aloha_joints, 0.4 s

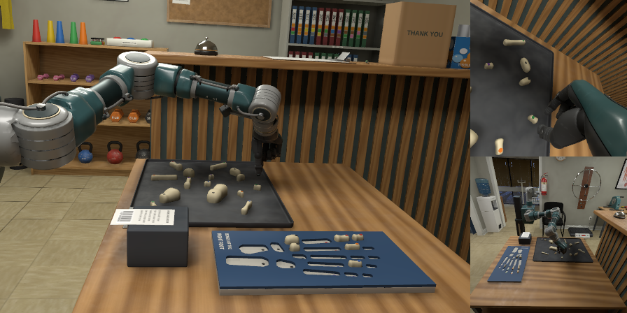R joints 107 21 94 87 -69 -80 -94, 391 -639 69, 0 0 -100, 95 -33 0, 9, tips 15 30 125, 15 64 125, 6 43 74, -10 40 66, -21 39 59. Torso joints 503. Base. Camera -770 -388 413, 96 -15 -26, -14 -99 6
[1.876, 0.371, 1.648, 1.524, -1.210, -1.405, -1.642, 0.09, 0.015, 0.030, 0.125, 0.015, 0.064, 0.125, 0.006, 0.043, 0.074, -0.010, 0.040, 0.066, -0.021, 0.039, 0.059, 0.503, 0.000, 0.000, 0.000]

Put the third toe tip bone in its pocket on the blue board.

[1.844, 0.362, 1.711, 1.527, -1.176, -1.348, -1.652, 0.09, 0.015, 0.030, 0.124, 0.015, 0.063, 0.125, 0.006, 0.043, 0.074, -0.010, 0.040, 0.066, -0.021, 0.039, 0.059, 0.503, 0.000, 0.000, 0.000]
